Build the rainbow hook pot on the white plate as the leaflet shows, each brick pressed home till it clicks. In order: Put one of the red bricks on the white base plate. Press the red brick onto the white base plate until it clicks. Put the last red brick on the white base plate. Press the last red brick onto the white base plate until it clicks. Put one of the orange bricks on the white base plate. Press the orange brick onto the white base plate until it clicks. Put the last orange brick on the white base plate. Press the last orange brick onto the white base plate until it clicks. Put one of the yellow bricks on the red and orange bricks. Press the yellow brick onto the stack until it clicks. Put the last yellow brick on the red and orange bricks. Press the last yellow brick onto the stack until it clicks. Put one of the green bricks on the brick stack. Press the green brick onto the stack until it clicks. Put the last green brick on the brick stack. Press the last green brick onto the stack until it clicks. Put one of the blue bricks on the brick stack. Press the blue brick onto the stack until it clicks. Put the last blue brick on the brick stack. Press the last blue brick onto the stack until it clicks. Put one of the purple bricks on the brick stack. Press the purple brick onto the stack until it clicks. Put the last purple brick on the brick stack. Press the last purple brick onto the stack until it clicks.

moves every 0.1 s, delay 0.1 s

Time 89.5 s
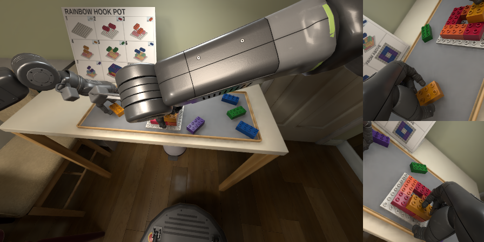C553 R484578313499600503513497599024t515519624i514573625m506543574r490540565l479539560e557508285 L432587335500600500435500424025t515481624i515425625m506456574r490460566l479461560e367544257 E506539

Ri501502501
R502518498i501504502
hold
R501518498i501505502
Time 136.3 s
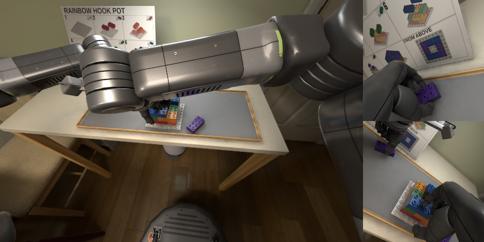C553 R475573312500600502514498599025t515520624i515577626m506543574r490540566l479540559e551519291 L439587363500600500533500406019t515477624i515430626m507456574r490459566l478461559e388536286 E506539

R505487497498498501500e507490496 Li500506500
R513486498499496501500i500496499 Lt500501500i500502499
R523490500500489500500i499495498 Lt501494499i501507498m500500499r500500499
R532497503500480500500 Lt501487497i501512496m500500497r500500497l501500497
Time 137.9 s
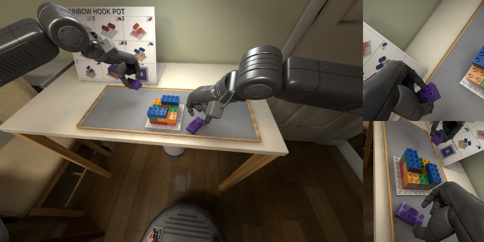C553 R511581316500600500428500569024t515520624i515574625m506543574r490540566l479540559e604538277 L453569350500600500445500417015t515475624i515434625m507456564r490459557l478459552e381535278 E506539

L521491481500536500500
L521493480500536500500
L521494480500537500500
L520495480500536500500
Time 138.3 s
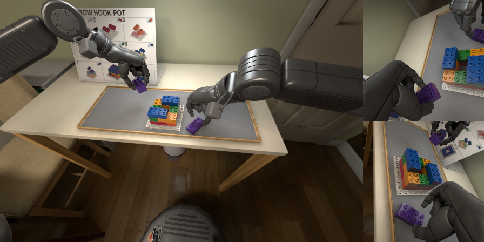C553 R511582316500600500428500569024t515520624i515574625m506543574r490540566l479540559e604539277 L461566343500600500412500452016t515475624i515434625m507455563r490458556l478458551e383536281 E506539

L521498479499536500500e516502516
L522500478500536500500
L522505479500531500500
L520511481500522500500
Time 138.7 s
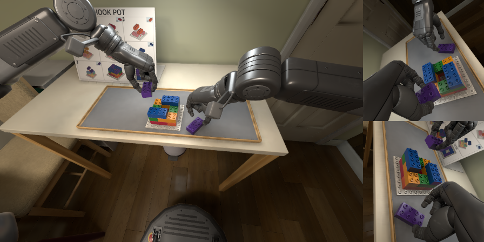C553 R510581316500600500428500569024t515520624i515574625m506543574r490540566l479540559e604538277 L469566335500600500400500499016t515475624i515434625m507455563r490458556l478458551e389537287 E506539

L515512486499511500500
L508507492
hold
L500499498500500500500
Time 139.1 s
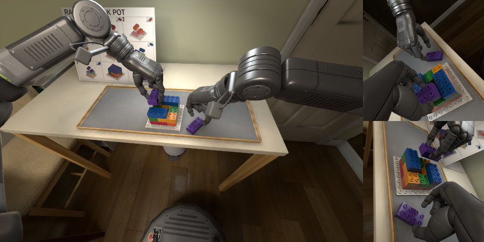C553 R510581316500600500428500569024t515520624i515574625m506543574r490540566l479540559e604538277 L474570330500600500401500514016t515475624i515434625m507455563r490458556l478458551e392540290 E506539

hold
R501500499 L500499499501500500500
R501504499 L501501500503501501500
R500509499 L502504500505502501500
R500512499 L502508500
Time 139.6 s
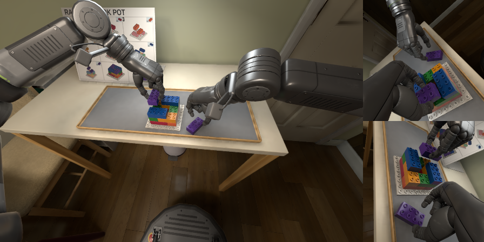C553 R511582316500600500428500569024t515520624i515574625m506543574r490540566l479540559e604539277 L474570330500600502401499515016t515475624i515434625m507455563r490458556l478458551e392540290 E506539

R500511499 L501510500
R500508499 L500509499
R500505499 L500507499
R500503499 L500505498
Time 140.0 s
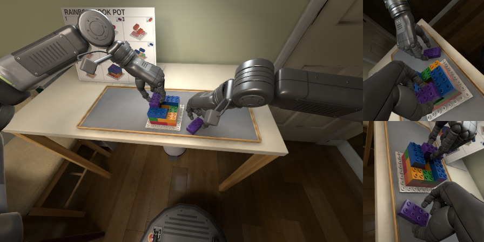C553 R510587316500600500428500569024t515520624i515574625m506543574r490540566l479540559e604541278 L474574330499600504401499515016t515475624i515434625m507455563r490458556l478458551e391541290 E506539

L501505498
L501504498
L501503499e500498500
hold
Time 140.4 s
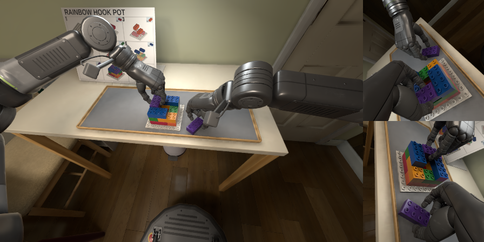C553 R510587316500600500428500569024t515520624i515574625m506543574r490540566l479540559e605542278 L474576330499600504401499515016t515475624i515434625m507455563r490458556l478458551e391542289 E506539

L500502499
hold
Lt500484496r500499500
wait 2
L501503499t500492498i501508498
L501505499t501500500i500501500r500501500
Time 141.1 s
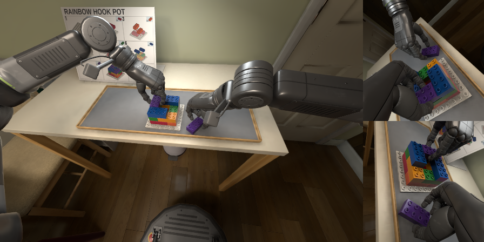C553 R510587316500600500428500569024t515520624i515574625m506543574r490540566l479540559e604542278 L474576330499600504401499515016t514475624i515434625m507455563r490457556l478458551e391541289 E506539

L501502499t500501500i500499500
L500499499t500501500i500498500
L500495499t500502500i500498500
L500495499t500502500i500497500
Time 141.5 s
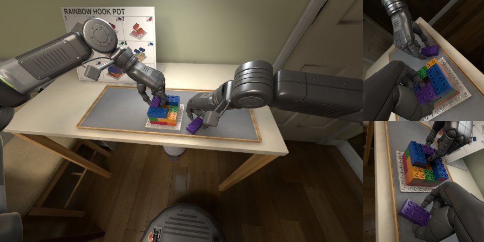C553 R510587316500600500428500569024t515520624i515574625m506543574r490540566l479540559e604542278 L474577330499600504401499515019t515477624i515432625m507455563r490458556l478458551e391542289 E506539

L501494499t500504500i500494500m500501504r500500503l500501501
L501492499t500502500m500501506r500501504l501503503
L501484499m499500507r500503504l501502505
L499479500m499500506r500501506l500501503
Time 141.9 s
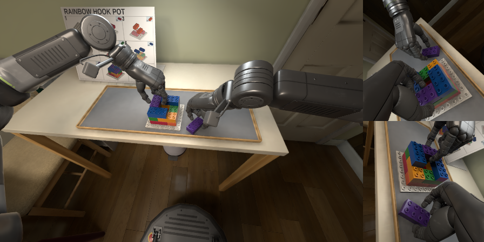C553 R510587316500600500428500569024t515520624i515574625m506543574r490540566l479540559e604542278 L474575330499600504401499515024t514480624i515427625m507456566r490459559l478460553e391541289 E506539

L493482503498499500500m500500505l500500502
L486491506496499499500l500500502
L483499508496499499500m500500502r500500502
L485504507
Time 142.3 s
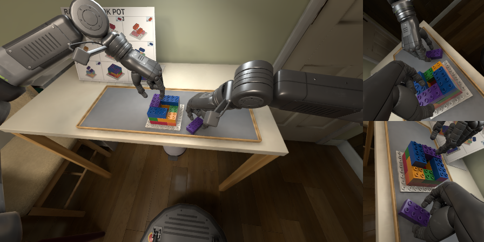C553 R510587316500600500428500569024t515520624i515574625m506543574r490540566l479540559e604542278 L472569331500600502401499515025t514480624i515425625m506456573r490460564l478461556e391539289 E506539

L492507503m500500501l500500502
L497508500m500500501
L501510499
L501512499e499501499
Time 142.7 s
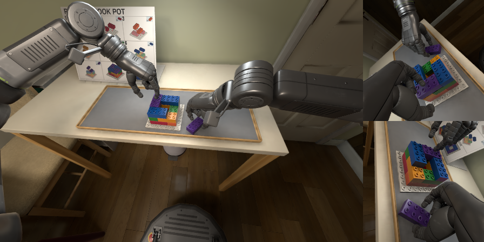C553 R510587316500600500428500569024t515520624i515574625m506543574r490540566l479540559e605542278 L468572333500600500401500514025t514480624i515425625m506456574r490460566l478461559e390541288 E506539

L500513499e499502499
L499516499
L499518500
L499518500i500497501
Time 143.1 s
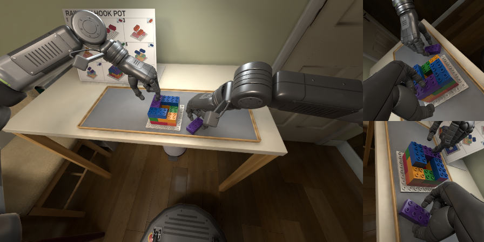C553 R510588316500600500428500569024t515520624i515574625m506543574r490540566l479540559e604542279 L468574334502600501401502514024t514480624i515428624m506456574r490460566l478461559e389542289 E506539

L498518500
Li500495502
hold
Li501494503
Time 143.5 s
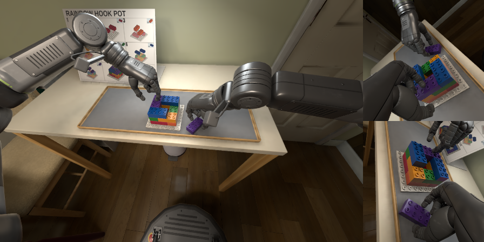C553 R510588317500600500428500569024t515520624i515574625m506543574r490540566l479540559e604542279 L468574334504600501401504514023t514480624i515429624m506456574r490460566l478461559e389543289 E506539

Li501493503
Li500492503
hold
Rt500504500i500495500 L496513499i500491502
R500499502 L492503500i500490502
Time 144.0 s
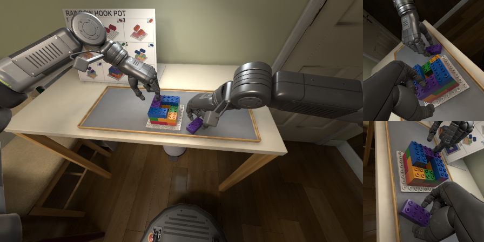C553 R510588317500600500428500569024t515520624i515573625m506543574r490540566l479540559e604542279 L468574335505600501401504514023t514480624i515428625m506456574r490460566l478461559e389543289 E506539

Rt500504500i500495500 L491495500
R500499501500499499500t500504500i500495500 L495491500
Rt500504500i500495500 L498484498i500499500
Rt499500500i500498500 L496479497501499502500i500505499
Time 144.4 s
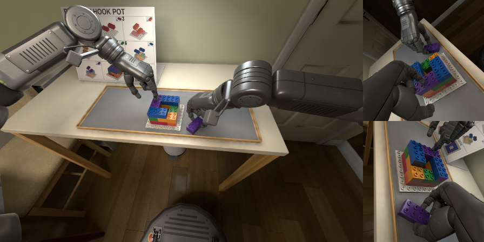C553 R510587316501600500427501569017t515524624i515568626m506543574r490540566l479540559e604542278 L465572334501600499401501514028t514480624i515419627m506456574r490460566l478461559e389542287 E506539

Rt500505499i501493498m500500499 L487474497501496501500i500506498
Rt501512497i502488496m500500497r500500497l500500498 L473472498500491500500e487487486
R500495499t502516496i502485495 L460470497500488500500i500502499
R499485499m500500497r500500497l501500497 L451474496500486500500
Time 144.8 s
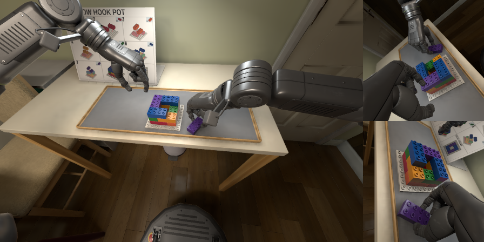C553 R510587316501600500427501568015t515524624i516566625m506543572r490540564l479540558e604541278 L458562333500600500400500507025t514480624i515425625m506456574r490460566l478461559e387538285 E506539

R495474501500494500500t502516496i502485496m500500497r500500497 L448481496500486500500
R488466504500484500500t501516496m500500497r500500497l501501498 L447491497500486500500
R481464508500476500500m500500497r500500497l500500498 L455499497500489501500
R474465511500472501500 L469507498500494501500
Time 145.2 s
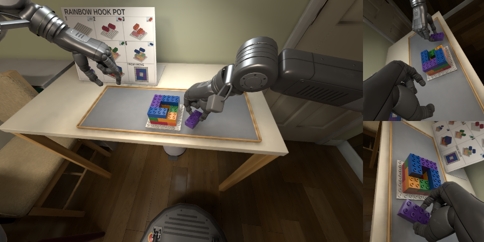C553 R507577317501600500419501559015t515525624i516566625m507543569r491540561l479540555e602538279 L438556332501600501401501488025t514480624i515425625m506456574r490460566l478461559e377538274 E506539

R469471513500470501500m500500497r500501497l500500498 L483508498
R465480514500470501500e458499523 L494505499
R467491512500475500500m500500497l500501498e458503521 L499501499500500500500
R475501509500485500500e469505514
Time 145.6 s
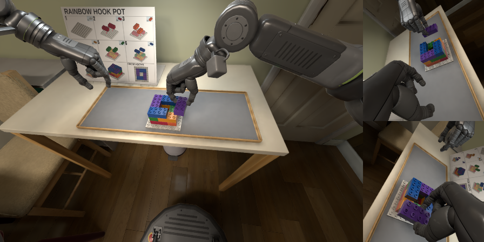C553 R495567322500600500403500523015t515525624i516566625m507543566r491541558l479540553e590537286 L432558332500600500401500485025t514480624i515425625m506456574r490460566l478461559e374540269 E506539

R486507505500493500500m500501498r499501499l500501498
R495505502 L502498498
hold
Rt502516496m500501499r500501499l500501500
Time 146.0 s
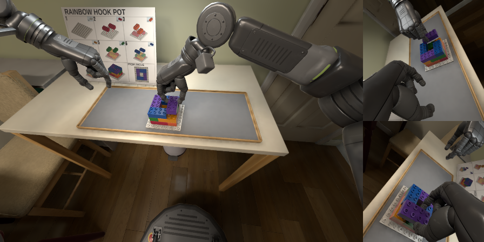C553 R490569325500600499401501513015t515525624i516566625m507544563r490541557l478541551e581539291 L432558332500600500401500485025t514480624i515425625m506456574r490460566l478461559e374540269 E506539

hold
hold
R500501499500502501500
R500504500499503501500
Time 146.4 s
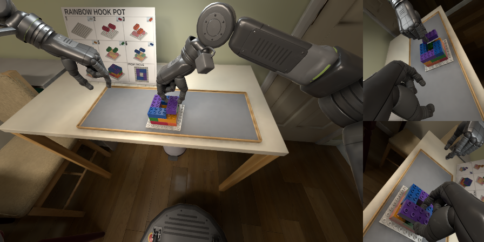C553 R490569325500600500401500514016t515525624i516566625m507545563r490542556l478542551e581539290 L432558332500600500401500485025t514480624i515425625m506456574r490460566l478461559e374540269 E506539

R500508499498503501500
R501510499
R501509499
R501508500
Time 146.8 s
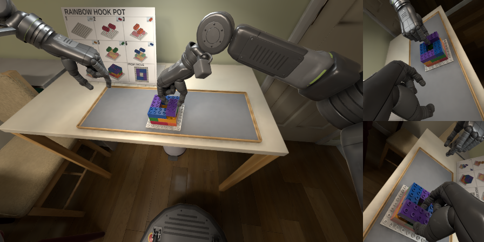C553 R489573325499600498401500517016t515525624i516566625m507545563r490542556l478542551e582540290 L432558332500600500401500485025t514480624i515425625m506456574r490460566l478461559e374540269 E506539

R500506500
R500505500 L501499499
R500503499
R501502499
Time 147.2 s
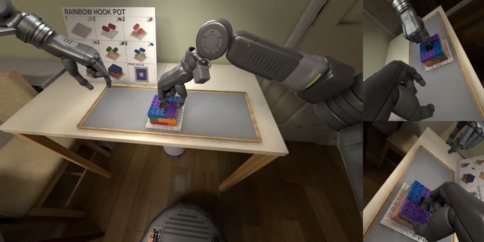C553 R489575325499600498401500517016t515525624i516566625m507545563r490542556l478542551e582542291 L432558332500600500401500485025t514480624i515425625m506456574r490460566l478461559e374540269 E506539

R501502499
hold
R501501499
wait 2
R501503499t501508498i501492498
R501505499t500499500i500499500
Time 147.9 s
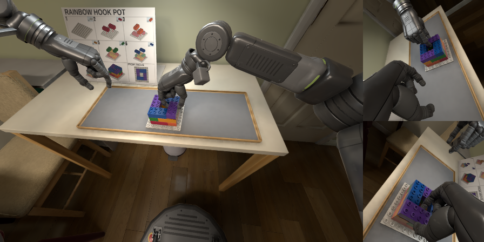C553 R489576325499600498401499517016t515525624i516566625m507545563r490542556l478542551e582543291 L432559332500600500401500485025t514480624i515425625m506456574r490460566l478461559e374540269 E506539

R501503499i500501500
R501499499t500499500i500502500
R501495499t500498500i500502500
R501494499t500497500i500503500
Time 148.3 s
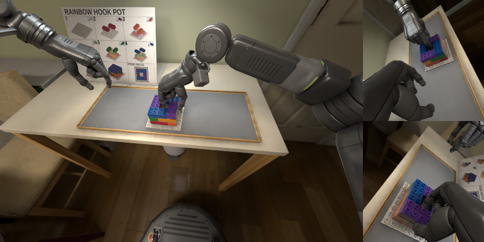C553 R489577325499600498401500517019t515523624i516568625m507545563r490542556l478542551e582543291 L432559332500600500401500485025t514480624i515425625m506456574r490460566l478461559e374540269 E506539

R501494499t500496500i500503500
R501492499t500498500i500504500m500499504r500500503l501498502
R500486499m500498507r500499504l500499503
R502481498m500499508r500497505l501498505
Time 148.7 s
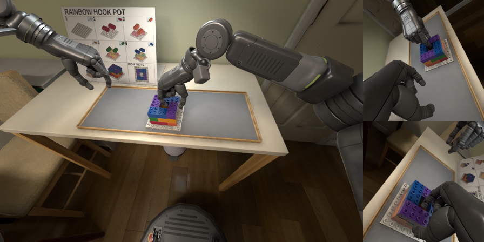C553 R489575325499600498401500517024t515520624i516572625m507545563r490542557l478542551e582542291 L432558332500600500401500485025t514480624i515425625m506456574r490460566l478461559e374540269 E506539

R508483494502499499500m500500507r500499506l500499504e505489497
R515491490502498499500e514493494
R518500489502498499500m500500503r500501503l500500502
R516504491501498500500r500500502l500500502
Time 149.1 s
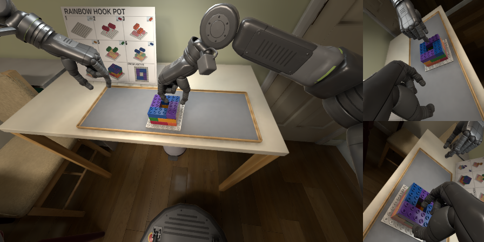C553 R492569324500600499401500516024t515520624i516573625m507544572r490540564l478540557e584538289 L432558332500600500401500485025t514480624i515425625m506456574r490460566l478461559e374540269 E506539

R510507494
R504508497
R500510498r500500501l501500501
R500512499
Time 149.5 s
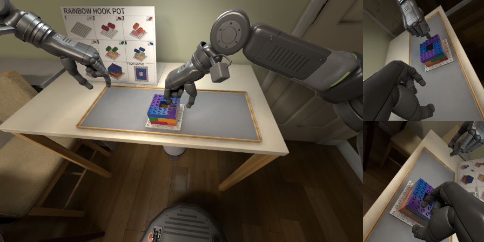C553 R495571321500600500401500514024t515520624i516573625m507544574r490540565l478540558e588540288 L432558332500600500401500485025t514480624i515425625m506456574r490460566l478461559e374540269 E506539

R501513499i499501500
R502517499l500499501
R503518500
R503518501i500503501
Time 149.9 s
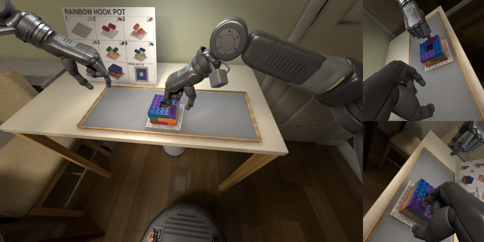C553 R495573322498600501401498514023t515520624i515571624m507544574r490540566l479539559e589542288 L432558332500600500401500485025t514480624i515425625m506456574r490460566l478461559e374540270 E506539

R503518500i500504502
Ri500505502
Ri500506502
Ri499507502
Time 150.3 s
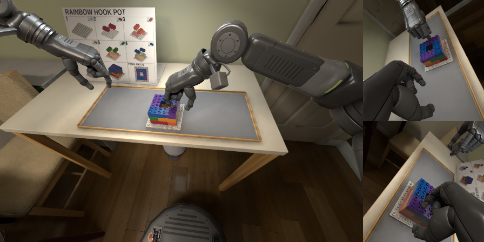C553 R495574322496600502401496514022t515520624i515571624m507544574r490540566l479539560e589544289 L432558333500600500401500485025t514480624i515425625m506456574r490460566l478461559e374540270 E506539

Ri499507503
Ri499508503
Ri499509503
R505513499
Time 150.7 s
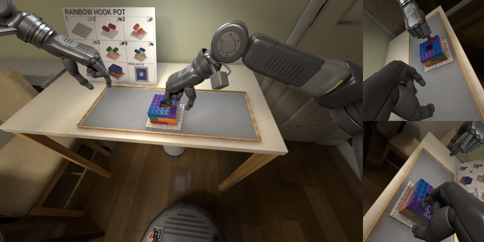C553 R495574322496600502401496514022t515520624i515571625m507544574r490540566l479539560e589544289 L432558332500600500401500485025t514480624i515425625m506456574r490460566l478461559e374540270 E506539

R509503499i499510502
R510496499i499510501
R507491499
R503486499i500502500e498487499
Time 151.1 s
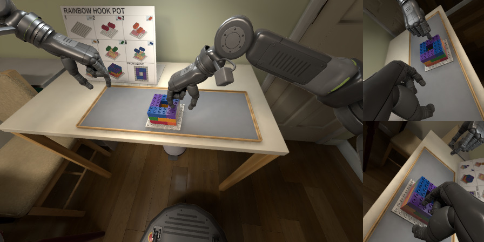C553 R497572321499600500401499514027t515520624i515580627m507544574r490540566l479539560e590542287 L432558332500600500401500485025t514480624i515425625m506456574r490460566l478461559e374540269 E506539

R501483497500500499500i500496499
R500486497i501493499
R501493498
R501497500i500496499
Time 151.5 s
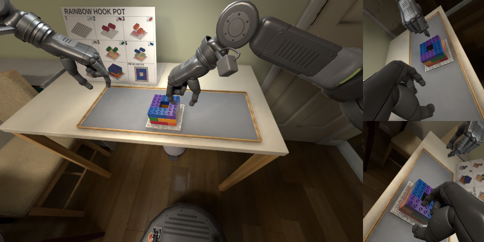C553 R498568321500600500401500514025t515520624i515576626m507544574r490540566l479539560e590539287 L432558332500600500401500485025t514480624i515425625m506456574r490460566l478461559e374540269 E506539

R501499500
Ri500499500
R502498498t500496500i500504500 Lt501504500i500497500
R509491498500501500500t500491500i500509500 Lt501510500i500491500
R520482497500503500500t500486500i500514500 Lt500515500i499486500
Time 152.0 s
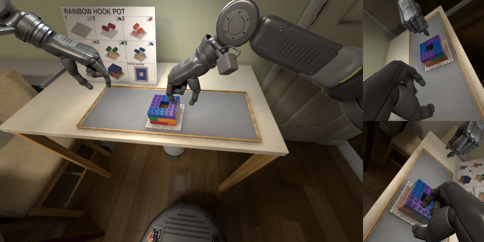C553 R498567321500600500401500514025t515519624i515574625m507544574r490540566l479539560e589538287 L432558332500600500401500485026t515481624i515425625m506456574r490460566l478461559e374540269 E506539

R537474496500508500500 Lt500512500
R551472495500512500500t500493500e537489475 Li500494500
R560478494500514500500i500502500e543491468
R561486493500513500500
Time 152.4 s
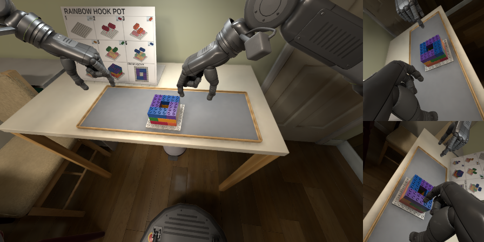C553 R510559320500600500403500523045t515506624i515588625m507544574r490540566l479539560e599535281 L432558332500600500401500485047t515495624i515411625m506456574r490460566l478461559e374540269 E506539

R549499494500509500500
R534508496500505500500
R516509498
hold
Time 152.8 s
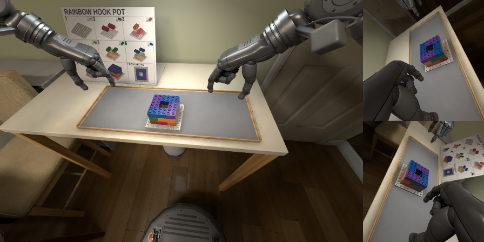C553 R529557318500600500407499536046t515505624i515589625m507544574r490540566l479539560e612536270 L432558332500600500401500485048t515496624i515411625m506456574r490460566l478461559e373540269 E506539

hold
hold
R501499499
hold
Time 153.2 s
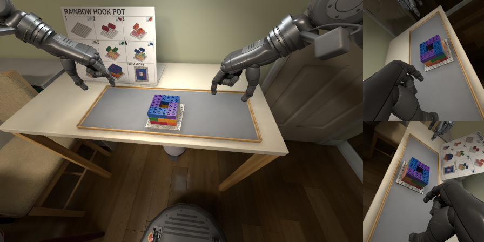C553 R531558318500600500407500536046t515505624i515589625m507544574r490540566l479539560e613537269 L432558332500600500401500485048t515496624i515411625m506456574r490460566l478461559e374540269 E506539

hold
R502500499
hold
hold
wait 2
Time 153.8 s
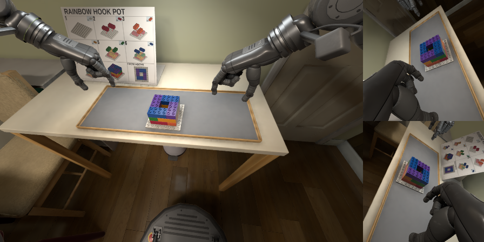C553 R531558318500600500407500536046t515505624i515589625m507544574r490540566l479539560e613537269 L432558332500600500401500485048t515496624i515411625m506456574r490460566l478461559e373540269 E506539

hold
hold
hold
hold
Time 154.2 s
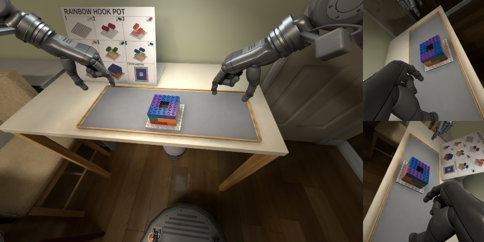C553 R531558318500600500407500536046t515505624i515589625m507544574r490540566l479539560e613537269 L432558332500600500401500485048t515496624i515411625m506456574r490460566l478461559e373540269 E506539

hold
hold
